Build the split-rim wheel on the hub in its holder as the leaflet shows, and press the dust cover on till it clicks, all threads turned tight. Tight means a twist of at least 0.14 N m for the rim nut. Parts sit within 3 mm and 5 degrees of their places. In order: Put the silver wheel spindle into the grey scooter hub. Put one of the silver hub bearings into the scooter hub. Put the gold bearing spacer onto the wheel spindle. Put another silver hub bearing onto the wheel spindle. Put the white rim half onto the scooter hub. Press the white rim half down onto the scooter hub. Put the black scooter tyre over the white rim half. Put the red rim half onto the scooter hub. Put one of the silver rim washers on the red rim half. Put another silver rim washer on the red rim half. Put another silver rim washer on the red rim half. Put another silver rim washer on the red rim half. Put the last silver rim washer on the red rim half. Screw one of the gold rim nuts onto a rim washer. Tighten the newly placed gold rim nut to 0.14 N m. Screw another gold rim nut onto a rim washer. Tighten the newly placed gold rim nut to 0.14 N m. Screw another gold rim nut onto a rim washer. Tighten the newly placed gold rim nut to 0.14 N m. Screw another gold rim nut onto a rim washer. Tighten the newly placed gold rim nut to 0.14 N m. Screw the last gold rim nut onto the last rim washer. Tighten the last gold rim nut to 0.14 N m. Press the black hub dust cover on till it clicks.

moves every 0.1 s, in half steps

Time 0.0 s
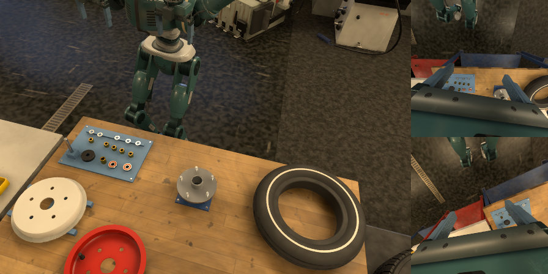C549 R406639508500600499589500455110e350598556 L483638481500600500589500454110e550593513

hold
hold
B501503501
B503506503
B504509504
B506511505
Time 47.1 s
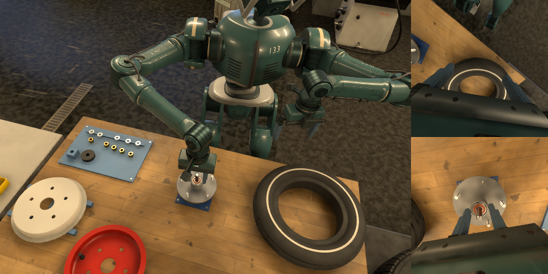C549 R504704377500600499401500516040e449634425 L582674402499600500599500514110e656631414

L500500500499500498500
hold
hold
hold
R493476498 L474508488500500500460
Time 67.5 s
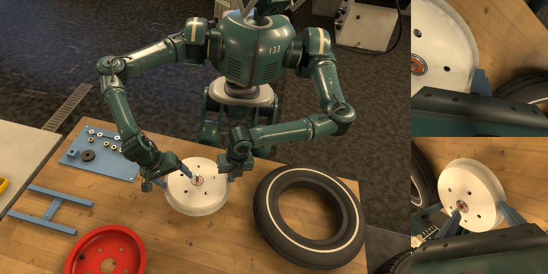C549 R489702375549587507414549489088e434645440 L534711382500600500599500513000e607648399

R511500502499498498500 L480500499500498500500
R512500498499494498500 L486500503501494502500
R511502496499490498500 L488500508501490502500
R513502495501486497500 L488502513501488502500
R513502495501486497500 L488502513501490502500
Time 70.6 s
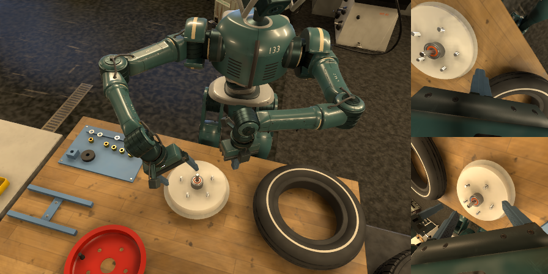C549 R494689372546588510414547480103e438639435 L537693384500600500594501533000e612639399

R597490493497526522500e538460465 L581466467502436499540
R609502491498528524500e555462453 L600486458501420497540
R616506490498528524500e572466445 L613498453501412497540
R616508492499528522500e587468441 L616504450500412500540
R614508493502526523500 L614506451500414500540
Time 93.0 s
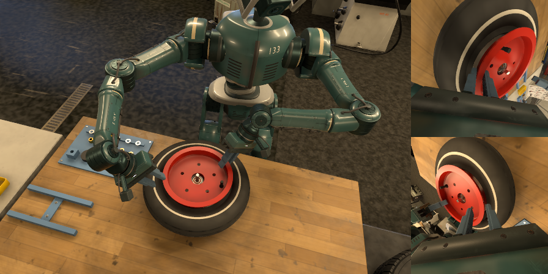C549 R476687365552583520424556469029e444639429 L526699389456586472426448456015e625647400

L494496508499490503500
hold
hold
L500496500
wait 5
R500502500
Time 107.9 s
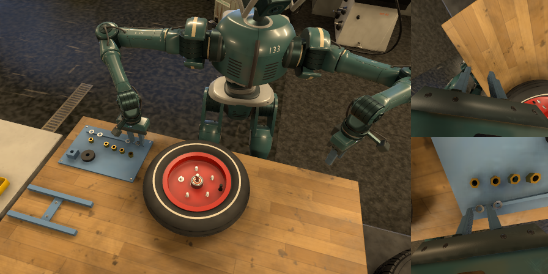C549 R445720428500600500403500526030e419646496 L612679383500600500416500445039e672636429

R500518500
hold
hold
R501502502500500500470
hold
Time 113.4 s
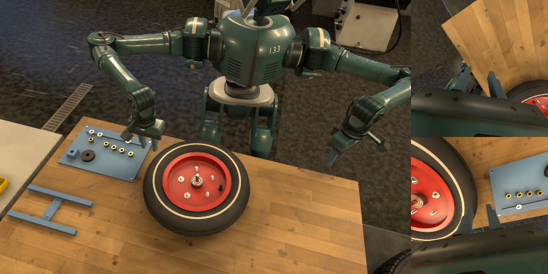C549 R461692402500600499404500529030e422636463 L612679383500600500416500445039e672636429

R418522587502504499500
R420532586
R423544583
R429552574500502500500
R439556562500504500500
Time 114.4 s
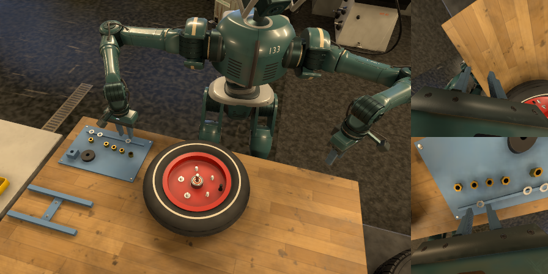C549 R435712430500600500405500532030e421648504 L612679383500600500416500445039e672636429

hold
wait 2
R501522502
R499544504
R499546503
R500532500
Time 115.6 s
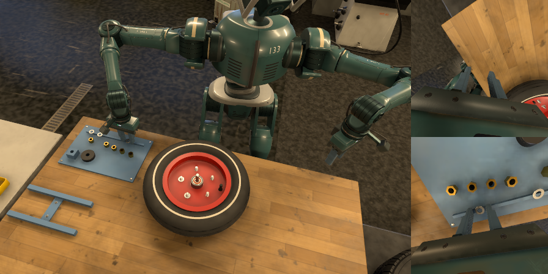C549 R435721431500600500405500532028e420647502 L612679383500600500416500445039e672636429

hold
hold
hold
hold
R503474497
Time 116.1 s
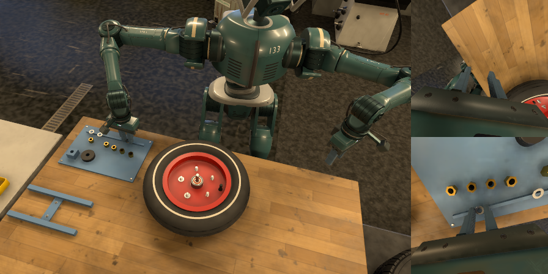C549 R435721431500600500405500533020e420647502 L612679383500600500416500445039e672636429

R510444492
R526422478
R545416465
R560420449
R574430440
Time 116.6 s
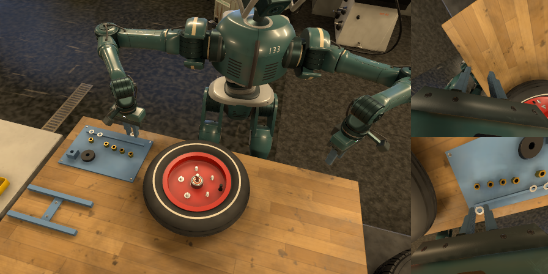C549 R446700421500600499406500533020e419645494 L612679383500600500416500445039e672636429

R582446432
R587462428e510460386
R590474425
R591482423500500500500
R594492424
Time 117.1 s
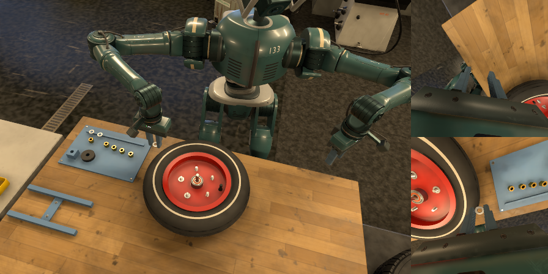C549 R468692403500600500406500533020e423636463 L612679383500600500416500445039e672636429

R595496421
R596500419
R594502419
R594502419
R593504422e582490415
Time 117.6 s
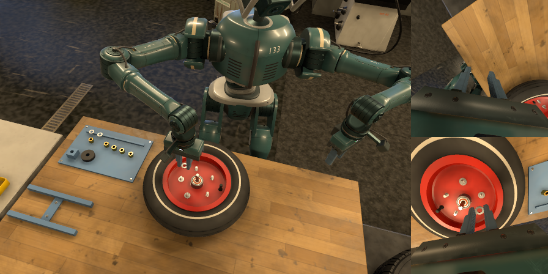C549 R497691380500600501406500533020e440631434 L612679383500600500416500445039e672636429

R589512428
R576524434
R556538450
R537546466
R519544481
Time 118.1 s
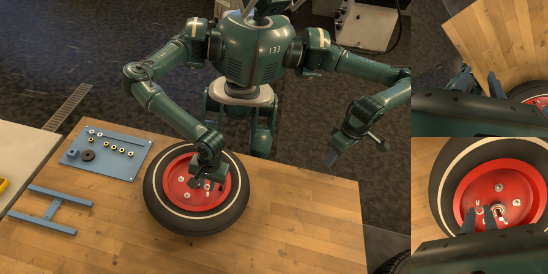C549 R513699367500600500405500533020e459634419 L612679383500600500416500445039e672636429

R506534492
R501518497
hold
hold
R498500501
hold
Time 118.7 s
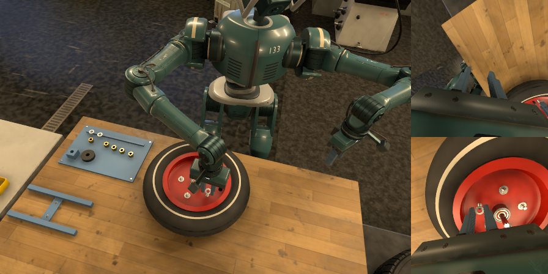C549 R514703366500600500405500533020e460637418 L612679383500600500416500445039e672636429

hold
hold
R499512498
R499524496
R499528498
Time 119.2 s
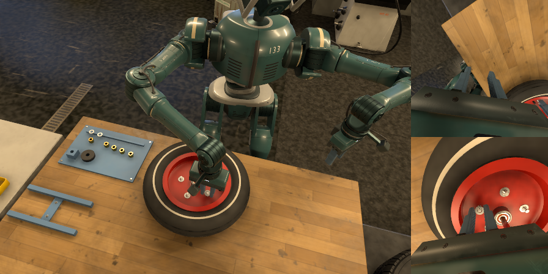C549 R513706365500600500405500533020e460638418 L612679383500600500416500445039e672636429

R500524500500500500510
hold
R500504500
R500500500
hold
hold
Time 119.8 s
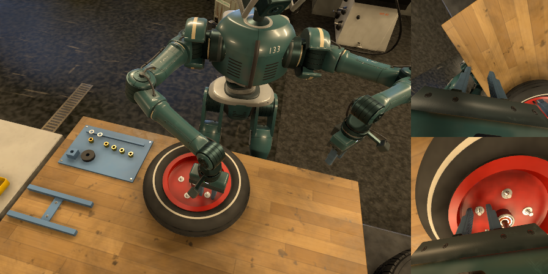C549 R513709365500600500405500533030e461639417 L612679383500600500416500445039e672636429

R494470502
R488440508
R473428518
R455434533
R431450546
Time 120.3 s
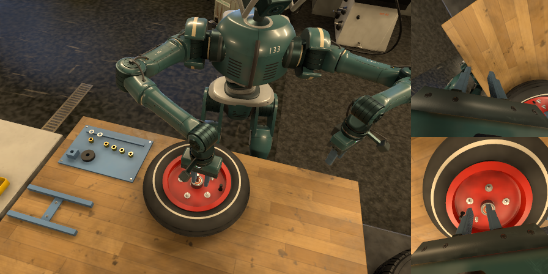C549 R507695369500600500405500533030e454633422 L613679383500600500416500445039e672636429

R416468556e425482563
R403486567e418490578
R394496572
R391500575
R389502576
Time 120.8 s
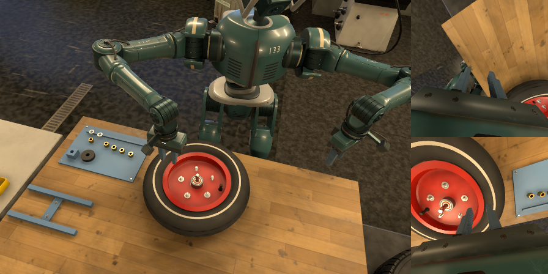C549 R478691389500600499406500533030e432632444 L612679383500600500416500445039e672636429

R389502576
R390504573
R390508573
R388514574
R392520573
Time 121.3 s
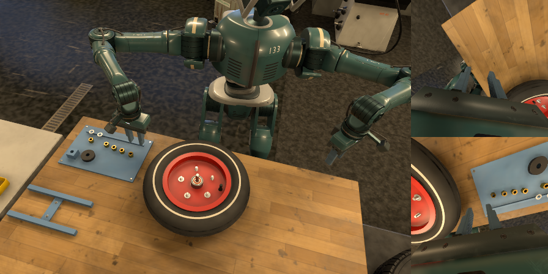C549 R451692407500600500406500533030e419640476 L612679383500600500416500445039e672636429

R392526573
R393532570500500500500
R393536570
R393538570e515528584
R400538566e516528569
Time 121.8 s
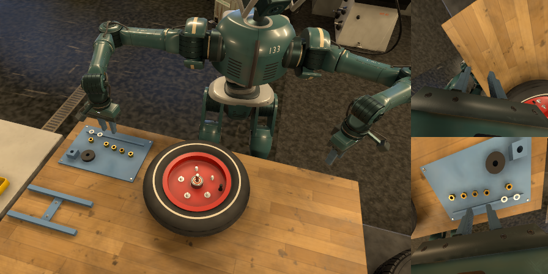C549 R422701427501600500406501533030e420648502 L612679383500600500416500445039e672636429

R413542559
R428542549
R455534529
R476528515
R491516505
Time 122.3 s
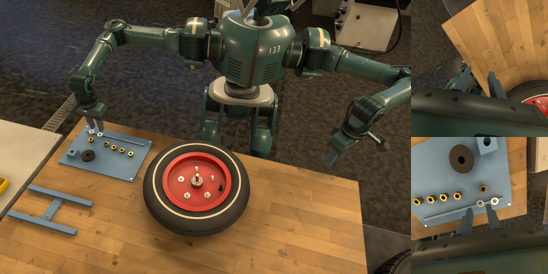C549 R406712438501600500405500533030e423650511 L612679383500600500416500445039e672636429

hold
R500500500
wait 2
R502522499
R503544501
R501546502
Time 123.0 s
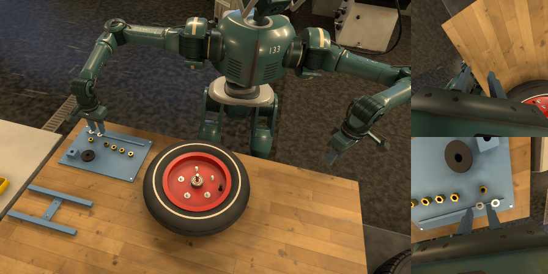C549 R406716438500600500405500533030e423650510 L612679383500600500416500445039e672636429

R501534502e500504500
R500518500
hold
R500504500
R500504500500500500470
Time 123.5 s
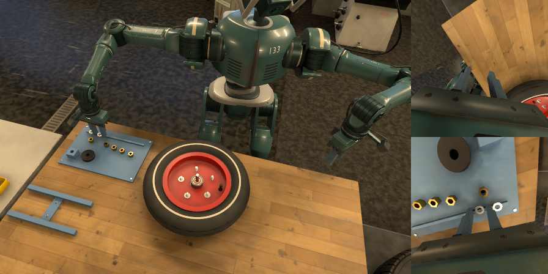C549 R406721438500600500405500533030e423650510 L613679383500600500416500445039e672636429

hold
hold
hold
hold
hold
R508476497
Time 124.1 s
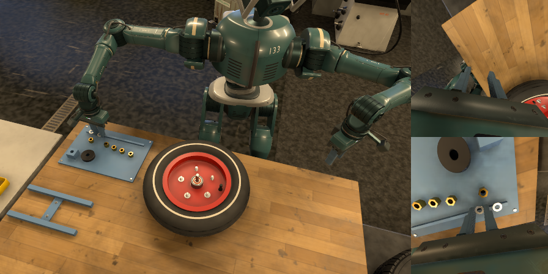C549 R406721438500600500405499533019e423650510 L613679383500600500416500445039e672636429

R518446491
R541430479
R565430468
R586438456
R597450450
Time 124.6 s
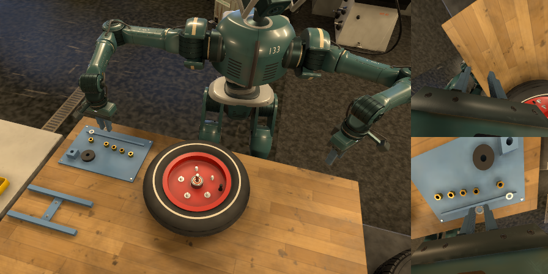C549 R420704431500600500406500533019e422649507 L612679383500600500416500445039e672636429

R604458448
R612460445
R612466445
R611470443
R613476442e504462392 Le501500502
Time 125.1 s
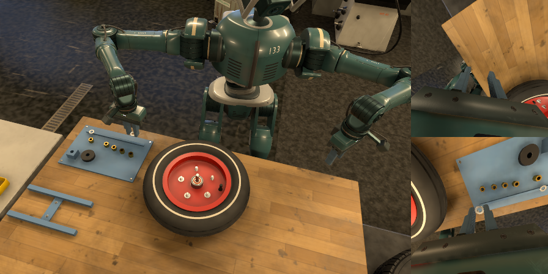C549 R449694416500600500406500533019e419643485 L612679383500600500416500445039e672636429

R614482444
R615486442
R613496442
R614498440e552466379
R616500439
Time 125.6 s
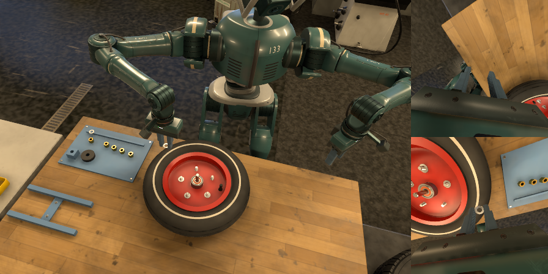C549 R480691400500600500406500533019e427633453 L612679383500600500416500445039e672636429

R617500441500500500500
R615502442
R606512445
R594522449
R572536459
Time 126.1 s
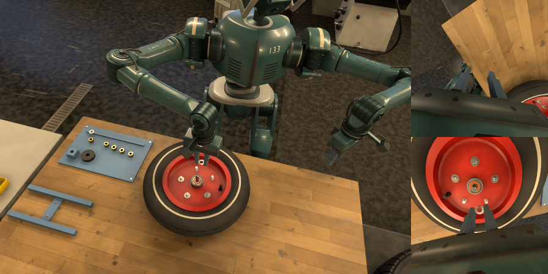C549 R510694386499600501406499533019e448630427 L612679383500600500416500445039e672636429

R549546472
R526544484
R510534492
R501520497
R500508500
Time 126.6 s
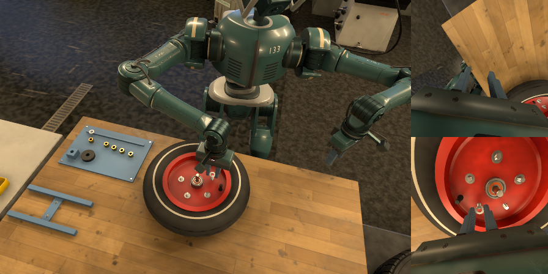C549 R518703382500600500406500533019e455635421 L612679383500600500416500445039e672636429

hold
R500500500
hold
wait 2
R502512499e502496499
R502524499e505506496
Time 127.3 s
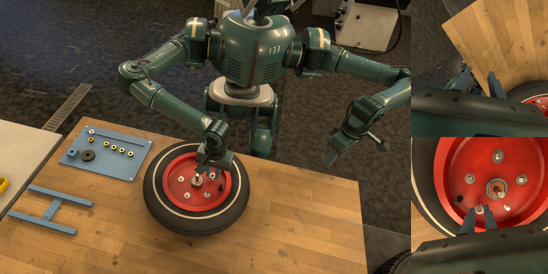C549 R518704382500600500405500533019e455635421 L612679383500600500416500445039e672636429

R502526499e503512497
R500522500500500500510e503512497
R500514500e498504501
hold
hold
hold
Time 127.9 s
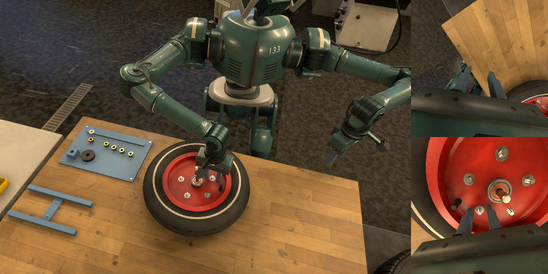C549 R518709382500600500405500533029e456637420 L612679383500600500416500445039e672636429

hold
R496472501
R489444504
R473432514
R453436523
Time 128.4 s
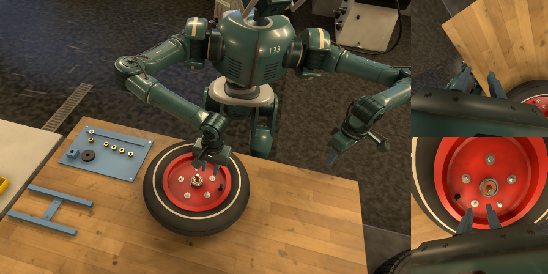C549 R514698384500600500405500533029e452633423 L613679383500600500416500445039e672636429

R435448532
R419466540
R403484550
R392494554
R389500557e426514603
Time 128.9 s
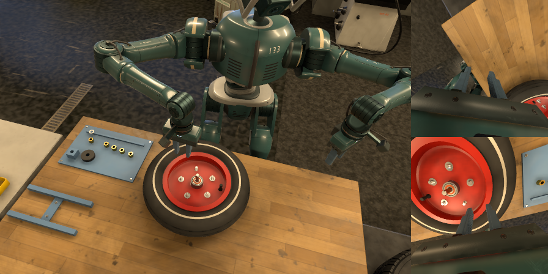C549 R489691396500600500405500533029e434631442 L612679383500600500416500445039e672636429

R387500558500500500500e435518610
R388500555e447520613
R386504556
R390508554
R388512555
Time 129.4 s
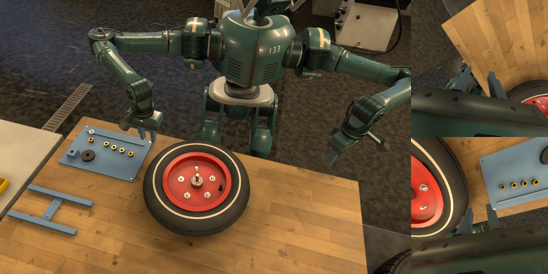C549 R458692411500600500406501533029e420638473 L612679383500600500416500445039e672636429

R388516555
R388520555
R392524554
R389528552
R387528553e514526574
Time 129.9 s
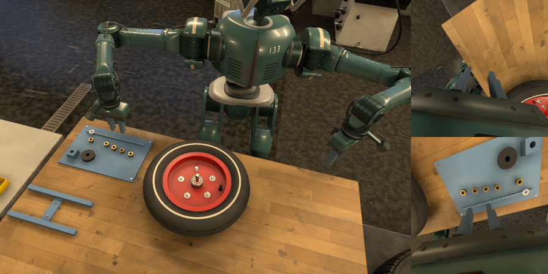C549 R428698426500600500406500533029e420647499 L612679383500600500416500445039e672636429

R390530554e515528560
R391532552
R397532550
R411534542
R429534534
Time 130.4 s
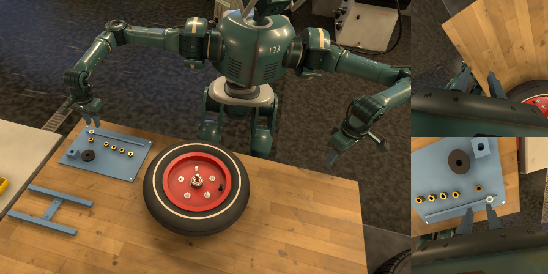C549 R404706439501600500406500533029e423651511 L612679383500600500416500445039e672636429

R454532521498500501500
R476526511
R491514503
R498504501
hold
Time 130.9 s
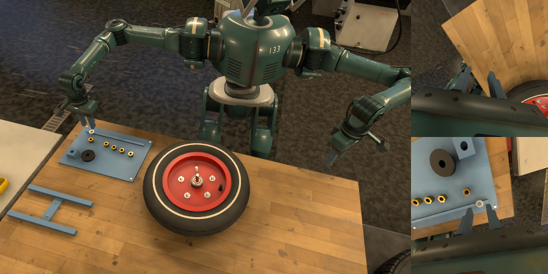C549 R397712442500600500405500533029e423651512 L612679383500600500416500445039e672636429

hold
R500500500
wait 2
R500522500e499504496
R500544500e498504494
R500546500e497502492
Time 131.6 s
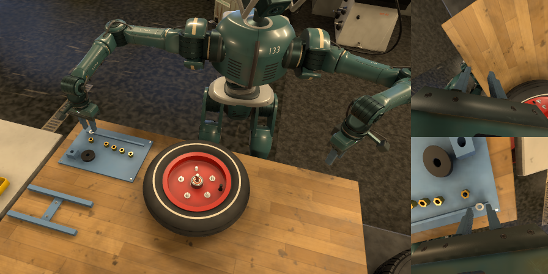C549 R397716442500600500406500533029e423651512 L612680383500600500416500445039e672636429

R502534499e499500496
R503518501e499500496
Re499500498
hold
R500504500500500500470
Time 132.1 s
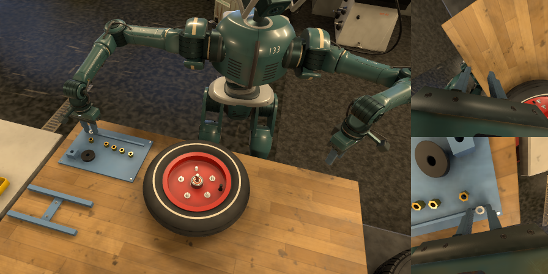C549 R397721442500600500405500533029e423651511 L612679383500600500416500445039e672636429

hold
hold
hold
hold
hold
R508476497
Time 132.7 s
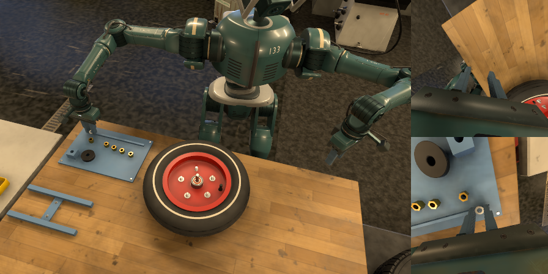C549 R397720442500600500405500533020e423651511 L612679383500600500416500445039e672636429

R517450494
R538434482
R562434471e498500494
R581444460e494500483
R594456454e490496465
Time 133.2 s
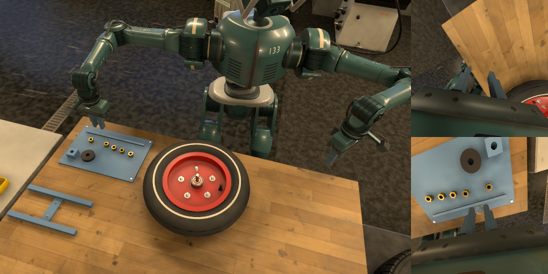C549 R412704434499600499406500533020e423651510 L612679383500600500416500445039e672636429

R604464452
R608466451
R611468448
R611470448
R611472448
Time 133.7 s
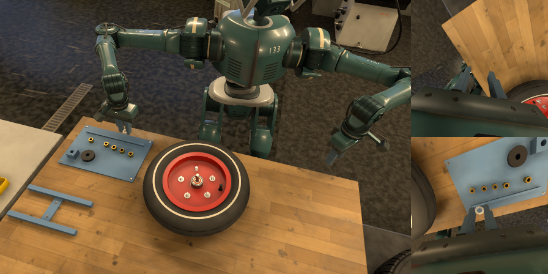C549 R442696420499600499405500533020e419646495 L612679383500600500416500445039e672636429

R611476448502500499500
R609480448
R611486448e515458393
R612490445e524458389
R612492445e537464385
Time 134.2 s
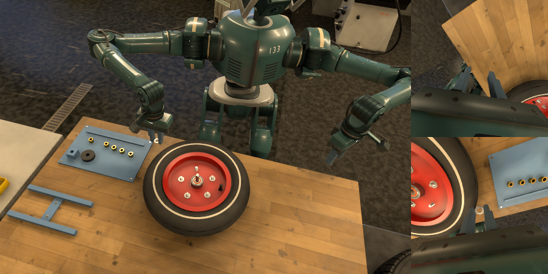C549 R472691406499600500405499533020e422636465 L612679383500600500416500445039e672636429

R611500448e546472390
R610504446e555476393
R603514450e560486402
R589524458e560498417
R566536466e548506438
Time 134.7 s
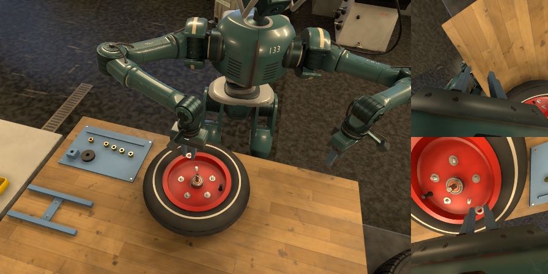C549 R497694394499600500405499533020e437631438 L612679383500600500416500445039e672636429

R544544476
R523542487
R511534494
R503518497
R500508500
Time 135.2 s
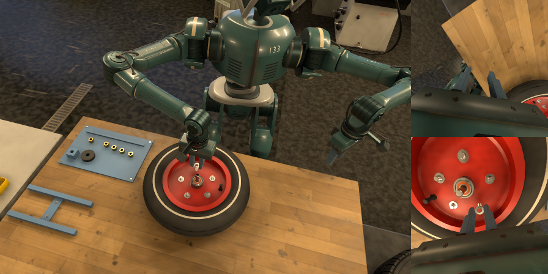C549 R504703390500600500405500533020e442634431 L612679383500600500416500445039e672636429

hold
hold
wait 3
R499512498
R499524498
R500528500
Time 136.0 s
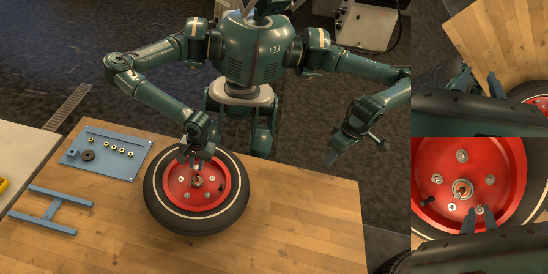C549 R504705390500600500405500533020e442635431 L612679383500600500416500445039e672636429

R500522500500500500510
R500512500
R500504500
hold
hold
hold
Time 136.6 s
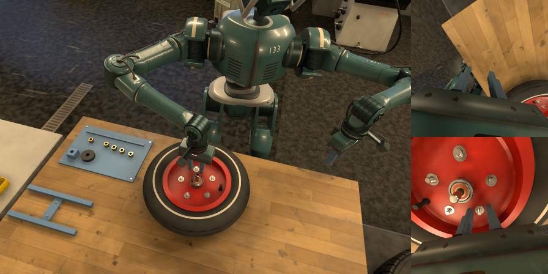C549 R504709390500600500405500532030e443637430 L612679383500600500416500445039e672636429

R496472501500496500497
R489442504500490500500
R470428511500486500500
R450434520500486500500
R427450528500484500500
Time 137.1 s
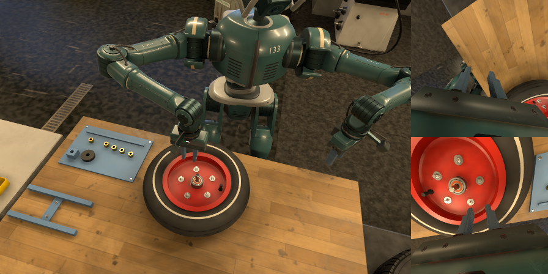C549 R496694393500600499403500523027e437632437 L612679383500600500416500445039e672636429

R408468535500484500500
R396484542502484499500e443508595
R387496545502484499500e448514604
R382502544500484500500
R380506545500484500500
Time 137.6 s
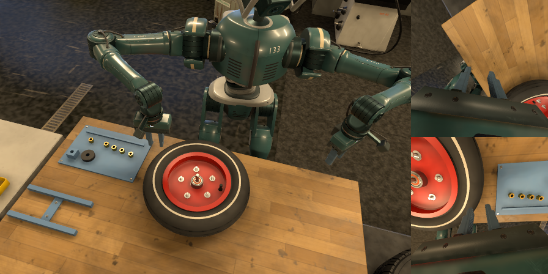C549 R469691404501600500400501509027e422635464 L612679383500600500416500445039e672636429

R382510544501484502500
R382514544501484502500
R382520544501484502500
R380526545500482500500
R380530545500482500500
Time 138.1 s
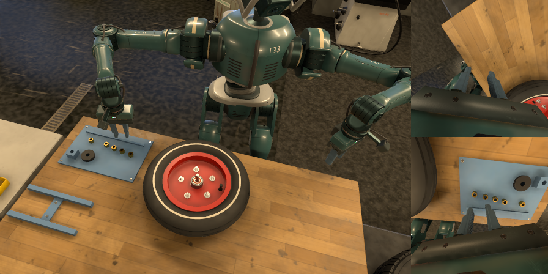C549 R436696416501600500400501494027e419644490 L612679383500600500416500445039e672636429

R384530544499484503500
R383532542499484503500e509518550
R387534540500484500500e507516538
R402536535500484500500e505510526
R422538530501486502500e504504518
